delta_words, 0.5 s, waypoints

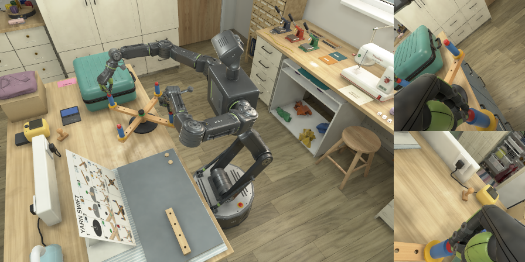R -520 972 1252, 1 100 0, -72 1 -70, 0, tips 16 43 123, 24 51 126, 5 46 123, -10 42 60, -22 40 55. L -144 968 1090, 1 100 1, 44 0 -90, 0, tips 17 -45 124, 24 -55 126, 6 -46 125, -10 -42 61, -22 -40 55. Base. Camera 1150, 0 72 69, 100 0 0

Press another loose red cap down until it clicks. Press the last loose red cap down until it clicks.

R up 24 away 1 tipaway 0t500509497i498494497m500500501r500500498l500501498 L right 1 up 21 tipaway 0t499492497i499507498m499500498r500500499l501500499 B500500500
